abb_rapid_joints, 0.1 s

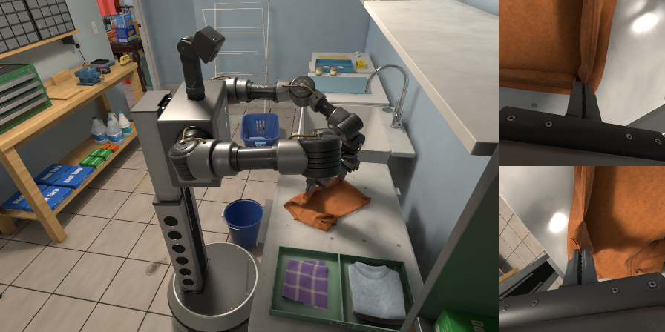R joints 103 18 -113 106 -53 16 125, 465 -57 943, -15 27 -95, 80 -53 -28, 3. L joints 97 -7 -129 51 -67 30 0, 625 85 891, -5 9 -99, -49 87 10, 2. Torso joints 741. Base. Camera 307 -969 1713, -7 81 -58, 100 5 -4
T_ROB_R: MoveAbsJ [102.6,17.7,-112.8,105.6,-52.8,15.8,124.7], vmax, fine, tool0;
T_ROB_R: g_MoveTo 3.4;
T_ROB_L: MoveAbsJ [96.6,-7.3,-129.4,51.0,-67.3,30.0,0.1], vmax, fine, tool0;
T_ROB_L: g_MoveTo 2.5;
Set_torso [741.0];
Set_base [0.0,0.0,0.0];

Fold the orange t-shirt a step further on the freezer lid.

T_ROB_R: MoveAbsJ [102.3,14.7,-112.3,103.0,-53.0,17.0,123.2], vmax, fine, tool0;
T_ROB_R: g_MoveTo 5.2;
T_ROB_L: MoveAbsJ [97.2,-2.9,-127.3,56.1,-67.6,26.8,2.1], vmax, fine, tool0;
T_ROB_L: g_MoveTo 0.0;
Set_base [0.0,0.0,-2.0];
